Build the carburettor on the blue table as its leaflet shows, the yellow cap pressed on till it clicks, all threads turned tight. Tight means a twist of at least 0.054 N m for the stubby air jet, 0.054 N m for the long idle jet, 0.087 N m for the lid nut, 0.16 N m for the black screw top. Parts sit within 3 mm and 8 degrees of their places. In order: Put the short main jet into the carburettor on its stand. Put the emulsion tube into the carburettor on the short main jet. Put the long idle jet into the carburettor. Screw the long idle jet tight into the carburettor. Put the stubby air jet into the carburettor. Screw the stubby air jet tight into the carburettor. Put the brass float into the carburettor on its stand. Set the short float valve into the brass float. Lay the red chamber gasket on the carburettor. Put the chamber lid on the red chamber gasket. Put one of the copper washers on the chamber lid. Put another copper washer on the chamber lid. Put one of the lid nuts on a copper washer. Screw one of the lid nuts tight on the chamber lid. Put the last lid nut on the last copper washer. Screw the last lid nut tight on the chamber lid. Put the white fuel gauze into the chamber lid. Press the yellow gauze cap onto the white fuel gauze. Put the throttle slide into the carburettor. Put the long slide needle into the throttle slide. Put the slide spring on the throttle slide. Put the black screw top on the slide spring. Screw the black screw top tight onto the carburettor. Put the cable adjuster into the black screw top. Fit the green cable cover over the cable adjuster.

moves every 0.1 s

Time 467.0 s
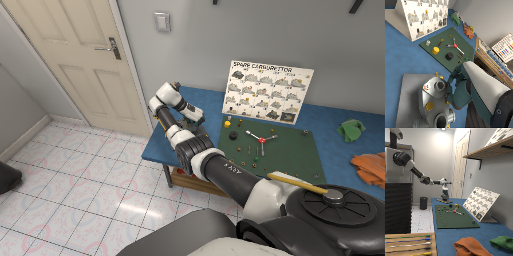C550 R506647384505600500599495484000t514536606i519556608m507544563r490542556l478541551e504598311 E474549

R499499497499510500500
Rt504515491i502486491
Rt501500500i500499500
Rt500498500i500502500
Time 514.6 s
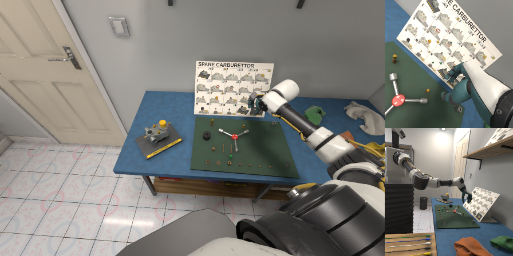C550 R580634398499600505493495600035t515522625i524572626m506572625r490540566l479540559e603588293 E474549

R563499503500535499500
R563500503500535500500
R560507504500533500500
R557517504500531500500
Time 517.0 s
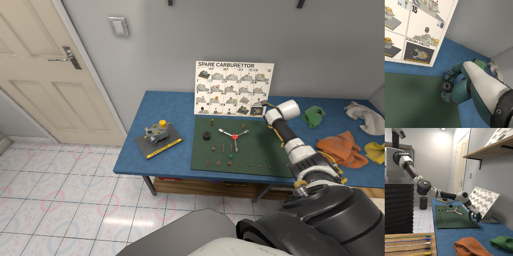C550 R615661401503600504556495583035t515522625i524572626m506572625r490540566l479540559e586603299 E474549

R499498498
Rt500505500i500493500m500495500
hold
Rt500505500i500492499m500495500
Rt500505500i500492499m500495500
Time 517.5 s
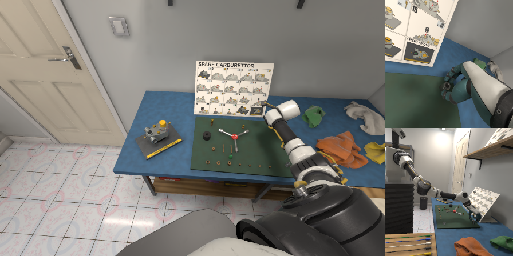C550 R615661401503600505556495583025t515526625i524565626m506568625r490540566l479540559e587603298 E474549

Rt500505500m500495500
Rt500505500i500495500m500495500
Rt500499500i500501500m500495500
Rt500499500m500495500
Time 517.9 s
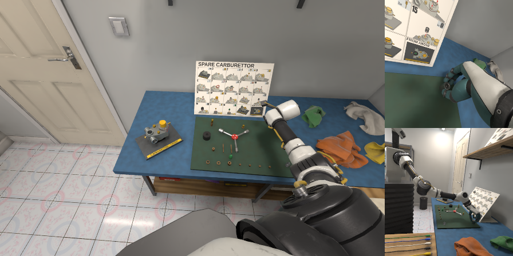C550 R615661401503600505556495583017t515529625i524561626m506562626r490540566l479540559e587603298 E474549

Rm500495500
Rt500506499i499496499m500499499
Rt500507498m500499498r500501498l500500498
Rt500507498r500500497
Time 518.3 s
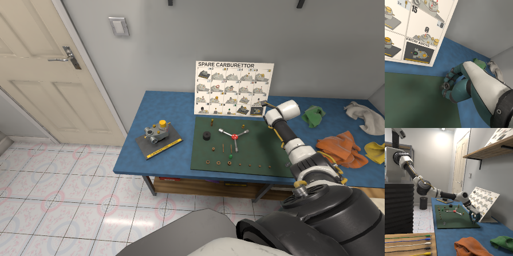C550 R615661401503600504556495583016t515529625i524561625m506559625r490540565l479540559e587603298 E474549

Ri500496499l500500497
Rt501505499r500500497
Rl500500498
hold
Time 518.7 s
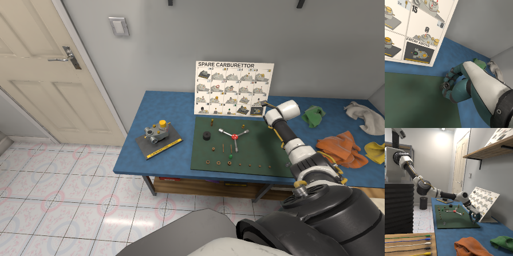C550 R615661401503600504556495583015t515530624i524561626m506559624r490540562l479540556e587603298 E474549

hold
R499492499
R499486499
R500479499
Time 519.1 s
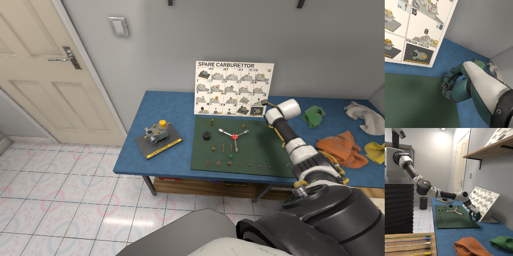C550 R615659401503600505556495583015t515530624i525561626m506559624r490540561l479540555e588602298 E474549

R498473499500499500500
R496458499500498500500
R492445498500497500500
R484441497500494500500
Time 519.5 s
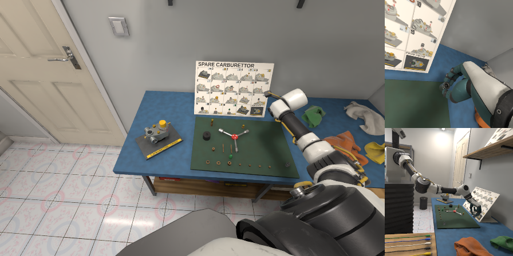C550 R614644401503600505554494584015t515530624i525561626m506559624r490540561l479540555e596595296 E474549

R476447495499490500500t502506499i498495499m500499500r499501499l500501499
R474466495499490501500i498494499
R477482496499491501500r500501498
R479494497500492501500i499494498l501500499
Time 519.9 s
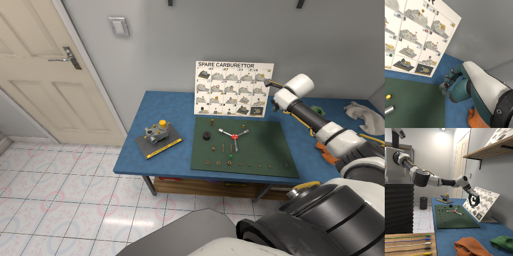C550 R605630400502600504543495590015t515530625i524561626m506559625r490541560l478541555e605583294 E474549

R478497497500491500500
R467498494500486500500
R455497493500481500500
R453497492500481500500
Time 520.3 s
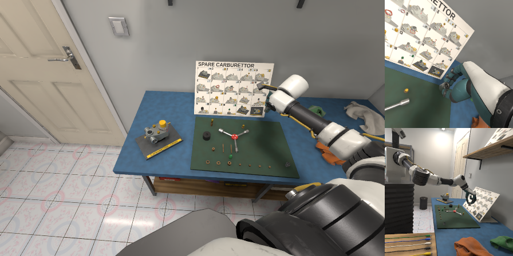C550 R592629398502600505525495597015t515530625i524561626m506559625r490541559l479541554e607581292 E474549

R459498493500483501500
R473498495500488501500
R481499497500492500500
R477499496500491500500
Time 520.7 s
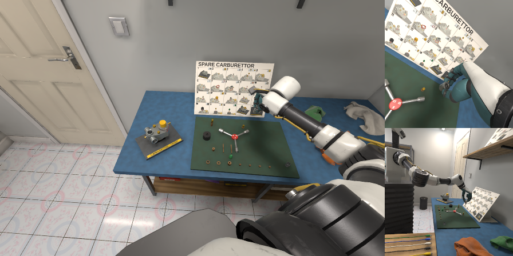C550 R580629396501600505507495600015t515530625i524561626m506559625r490541559l479541554e606584292 E474549

R466498494500486501500
R456498491500481501500
R452498491500480500500
R461498493500484500500
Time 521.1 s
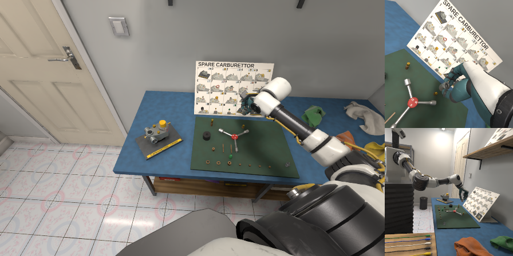C550 R564629393499600505484495599015t515530625i524561626m506559625r490541559l479541554e601592293 E474549

R474498496500489500500
R480499496500492500500
R477498495500490500500
R464498492500485500500
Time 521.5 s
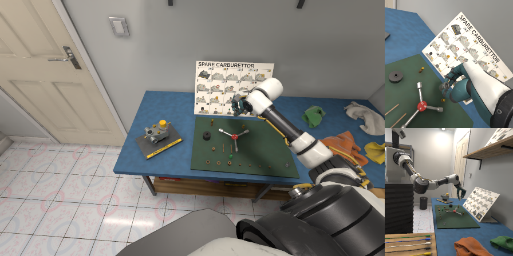C550 R554629391498600505469495595015t515530625i524561626m506559625r490541559l479541554e595598294 E474549

R453498491500480500500
R453498491500480501500
R462498493500484500500
R476498494500490500500
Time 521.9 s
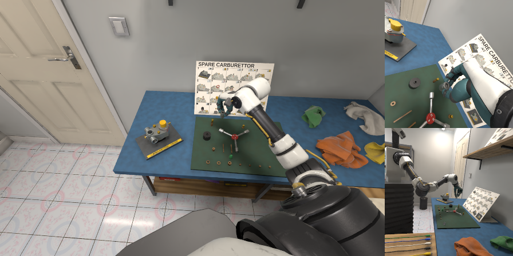C550 R537629388497600504446495584015t515530625i524561626m506559625r490541559l479541554e583607297 E474549

R482498495500493500500
R476498494500489500500
R463499492500484500500
R454498491500481500500t501507498
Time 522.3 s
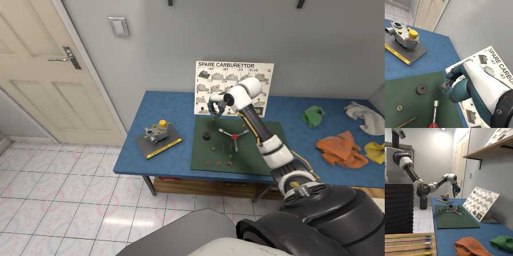C550 R526629386497600504433495574015t515530625i524561626m506559625r490541559l479541554e573612299 E474549

R453498491500480500500
R463497492500484500500
R476498494500490500500
R481498495500492501500
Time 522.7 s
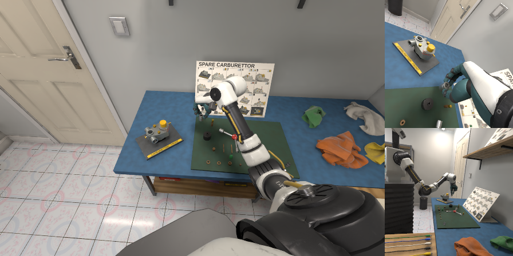C550 R512629383496600503419495558015t515530624i524561626m506559625r490541559l479541554e559616302 E474549

R476498494500490501500
R463498492500484500500
R451498490500479500500
R453497490500481500500
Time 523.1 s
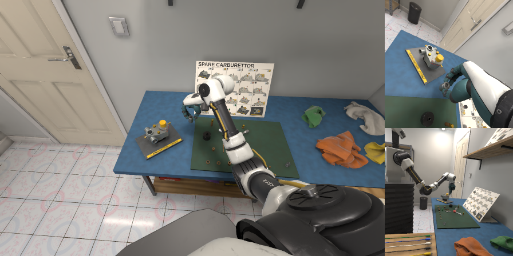C550 R498630380495600501408495539015t515530624i524561626m506559625r490541559l479541554e544616304 E474549

R463497492500485500500
R477498494500490500500
R484498495500492500500
R476498494500489500500
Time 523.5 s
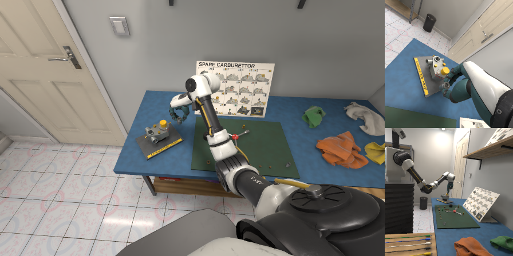C550 R487629378495600500403495523015t515530624i524561626m506559625r490541559l479541554e534615306 E474549

R461498492501484500500
R446498490501478500500
R438498489500475500500
R439501489500475500500
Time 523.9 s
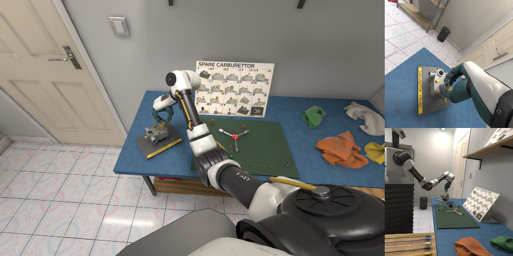C550 R467630374495600499400495495015t515530624i524561626m506559625r490541559l479541554e516608308 E474549

R447506489500478500500
R467511492501486500500
R485514496501493501500
R497514498
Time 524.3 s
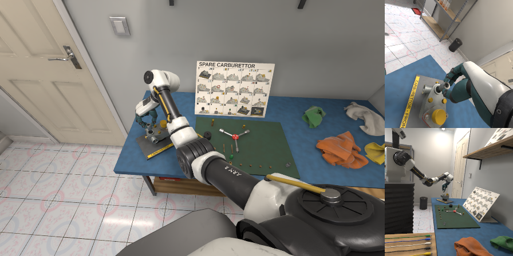C550 R453634372495600498404495473015t515530624i524561626m506559625r490541559l479541554e506600310 E474549

R500511499
R500506499
hold
hold
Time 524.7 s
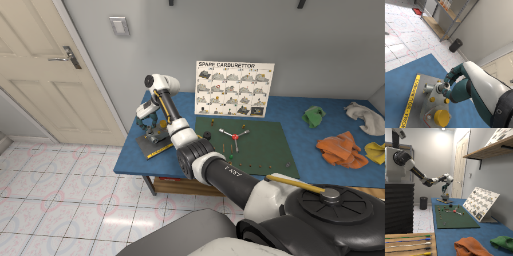C550 R452638372495600498404495472015t515530624i524561626m506559625r490541559l479541554e505601309 E474549

hold
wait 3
R500500500499500500500
R500502500498500500500
R499502500
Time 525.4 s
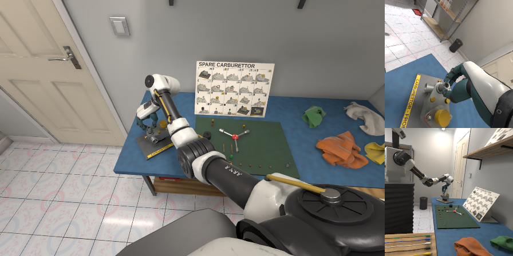C550 R453639372495600497404494473015t515530624i524561626m506559625r490541559l479541554e506600310 E474549

R499501499
R499501499
R500501499
hold
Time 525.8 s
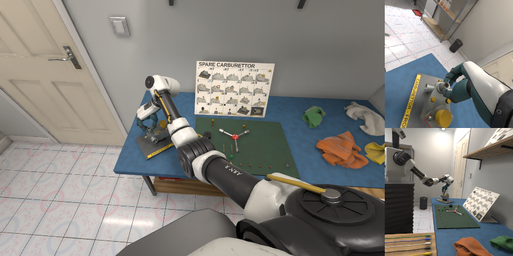C550 R452640372495600496404494473015t515530624i524561626m506559625r490541559l479541554e506600310 E474549

hold
hold
hold
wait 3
R499502498
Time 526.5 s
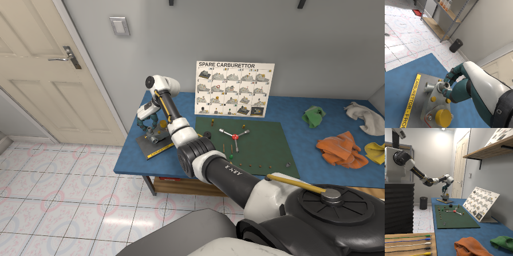C550 R452640372495600496404494473015t515530624i524561626m506559625r490541559l479541554e506600310 E474549

R499505498
R500506498
R500505499
hold
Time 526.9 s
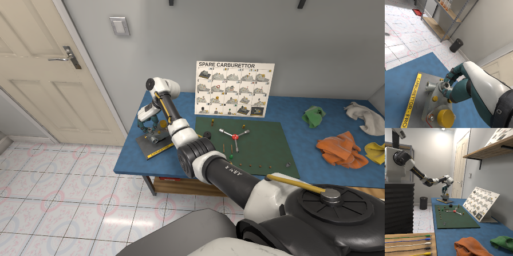C550 R453643372495600496404494473015t515530624i524561626m506559625r490541559l479541554e506600310 E474549

Rt500505499i500496499
Rt500502500i500499500
R499498498t500499500i500501500m500501500
Rt500497500i499503500m500504500
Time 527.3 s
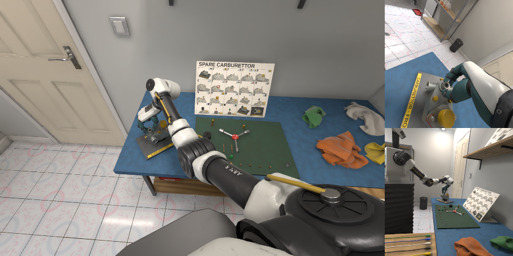C550 R452643372495600496404494473016t515529625i524562626m506559625r490541559l479541554e506600310 E474549

Rt500495500i499505500m500505500
Rt500497500i500506500m500506500r500500501l500500501
Ri500504500r500499503
Rt501501500r500499505l500499502
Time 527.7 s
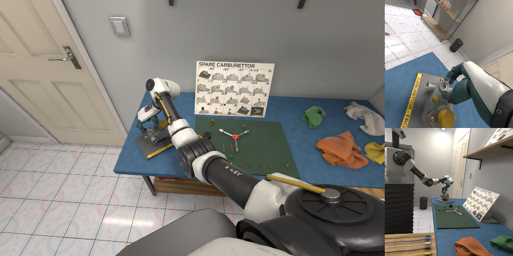C550 R452643372495600496404494473026t514526625i524568626m506566625r491541560l479541554e506600310 E474549

Rm500502501
Rr499500503l500500502
Ri500499500r500500502l500500502
Rr500500502
Rl500500502
hold
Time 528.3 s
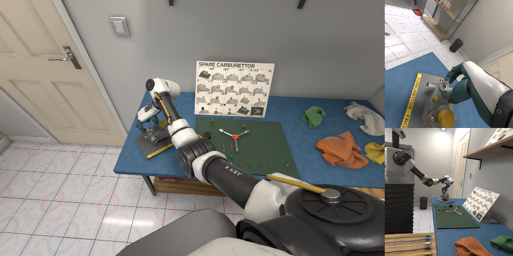C550 R452643372495600496404494473026t515526625i523567626m506567626r490540566l478540558e506600310 E474549

R500496499
R500492499l500499501
R501486499500501500500
R504479500
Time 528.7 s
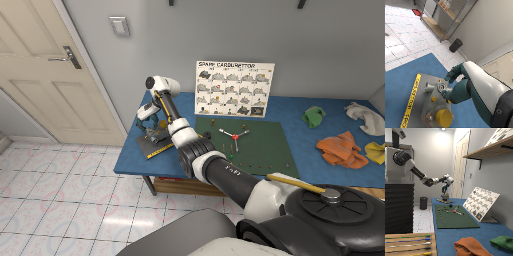C550 R453640372495600496404494473025t515526625i523567626m506567626r490540566l478539559e506600310 E474549

R516478504500505499500t500501500i500499500m500498500l501500500
R534482512500511499500
R550490517500516500500
R558495520500518500500
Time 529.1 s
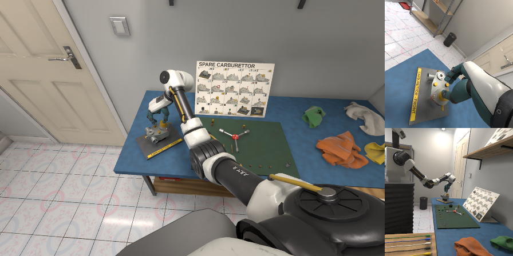C550 R468634378495600498401494489023t515527625i523566626m506566626r490540566l479539559e514604311 E474549

R560498521500519500500
R560499521501519500500
R560499521501520499500
R559498520500520499500
